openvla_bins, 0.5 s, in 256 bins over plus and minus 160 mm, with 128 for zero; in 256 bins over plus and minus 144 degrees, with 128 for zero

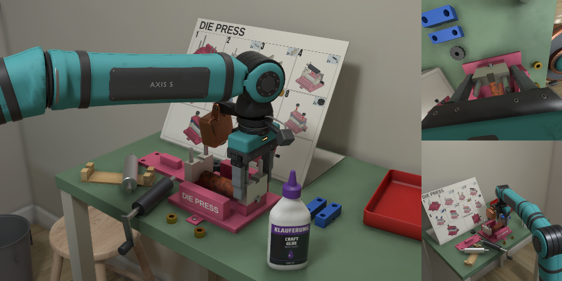R 85 88 1044, 0 91 41, -65 32 -69, 82. Camera 578, -1 -91 -41

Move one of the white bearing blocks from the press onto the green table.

128 128 128 128 128 128 151
